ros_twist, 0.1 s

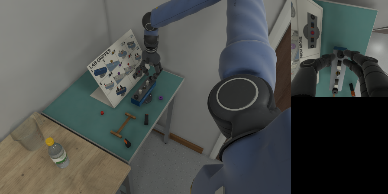R 229 -919 129, -1 0 -100, -88 48 1, 21, tips 0 -23 177, 15 21 178, -15 21 178. Base. Camera 313 60 1071, -4 -65 -76, -100 5 0

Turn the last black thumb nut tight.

twist: {linear: {x: 0.000, y: 0.003, z: 0.003}, angular: {x: 0.00, y: -0.03, z: 1.84}}
gripper: {position: 0.021}
thumb: {thumb_x: 0.000, thumb_y: 0.000, thumb_z: 0.000}
index: {index_x: 0.000, index_y: 0.000, index_z: 0.000}
middle: {middle_x: 0.000, middle_y: 0.000, middle_z: 0.000}
cmd_vel: {linear: {x: 0.000, y: 0.000}, angular: {z: 0.00}}
